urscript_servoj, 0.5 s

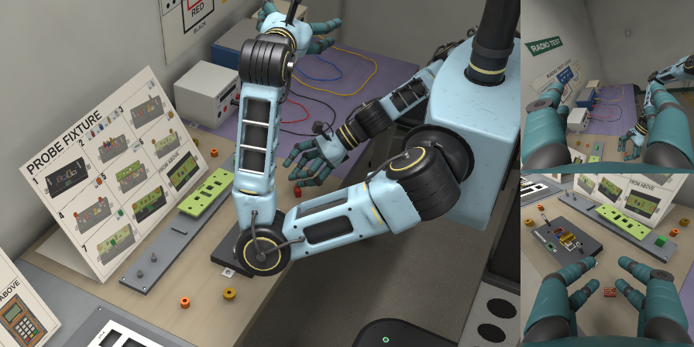R joints 28 49 -72 130 4 -45 137, 408 -14 76, 60 56 -57, 68 -73 0, 29, tips 19 -23 131, 19 22 131, -19 20 131, -19 -20 131. L joints 53 28 -3 127 -82 81 -104, 380 63 520, 21 -96 -18, -96 -17 -24, 112, tips 19 66 131, 19 -66 131, -19 -66 131, -19 66 131. Torso joints 709. Base. Camera -65 999 1080, 36 -65 -67, -87 -49 0
servoj([0.4893, 0.8483, -1.2513, 2.2603, 0.0706, -0.7929, 2.3877]) # right
rq_move(189) # right
set_thumb([0.019, -0.023, 0.131]) # right
set_index([0.019, 0.022, 0.131]) # right
set_middle([-0.019, 0.020, 0.131]) # right
set_ring([-0.019, -0.020, 0.131]) # right
servoj([0.9171, 0.4858, -0.0560, 2.2188, -1.4350, 1.4166, -1.8211]) # left
rq_move(0) # left
set_thumb([0.019, 0.066, 0.131]) # left
set_index([0.019, -0.066, 0.131]) # left
set_middle([-0.019, -0.066, 0.131]) # left
set_ring([-0.019, 0.066, 0.131]) # left
set_torso([0.709])
set_base([0.000, 0.000, 0.0000])

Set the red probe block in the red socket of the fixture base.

servoj([0.4438, 0.8486, -1.2425, 2.2402, 0.0122, -0.7787, 2.4180]) # right
rq_move(190) # right
set_thumb([0.019, -0.023, 0.132]) # right
servoj([0.9174, 0.4863, -0.0563, 2.2193, -1.4357, 1.4166, -1.8202]) # left
